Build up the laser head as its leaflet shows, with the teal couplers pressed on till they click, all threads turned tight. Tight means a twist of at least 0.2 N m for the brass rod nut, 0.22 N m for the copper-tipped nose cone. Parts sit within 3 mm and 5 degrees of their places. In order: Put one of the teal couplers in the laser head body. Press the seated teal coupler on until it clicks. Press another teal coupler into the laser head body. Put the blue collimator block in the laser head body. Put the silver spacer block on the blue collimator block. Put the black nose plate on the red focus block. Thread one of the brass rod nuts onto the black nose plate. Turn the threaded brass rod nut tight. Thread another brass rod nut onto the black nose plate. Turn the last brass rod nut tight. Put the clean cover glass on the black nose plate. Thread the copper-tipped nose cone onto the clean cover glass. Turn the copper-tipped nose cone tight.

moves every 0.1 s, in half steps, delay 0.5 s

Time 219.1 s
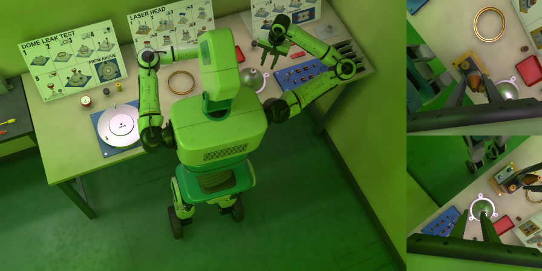C565 R588854497500600500408500540035e651810463 L535876485500600499507501600045e462810467

L499502501500608500500
L499502501500608500500
L499500501500608500500
L499500501500608500500
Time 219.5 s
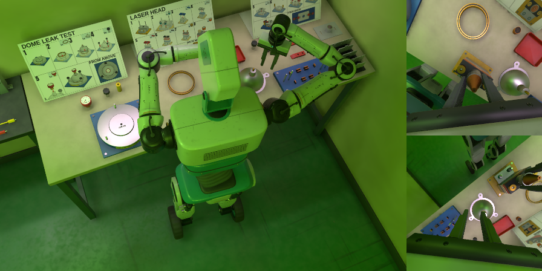C565 R588854497500600500408500540035e651810463 L535877485500600499560501580045e462812467

L499500501500608500500
L499500501500608500500
L499500501500608500500
L499500501500608500500
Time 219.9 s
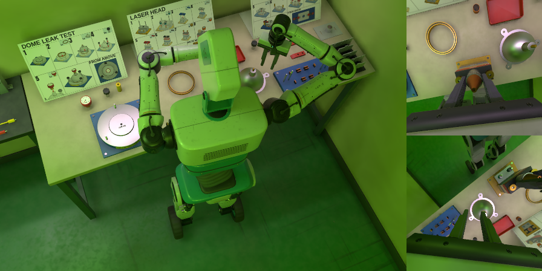C565 R588854497500600500408500540035e651810463 L535877485500600500599501512045e462813468

L499500501500608500500
L499500501500608500500
L499500501500606500500
L499500501500606500500
